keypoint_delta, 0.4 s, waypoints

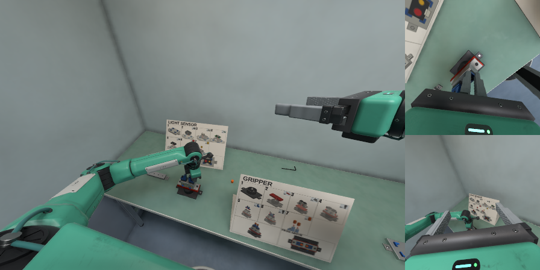R 201 131 255, -51 32 80, 86 11 51, 110. L -44 646 410, 0 100 0, 28 0 -96, 9. Base. Head 15 40. Camera 1637, 0 64 77, 100 0 0

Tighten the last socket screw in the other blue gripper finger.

R500500500 L499500494480500512519500490
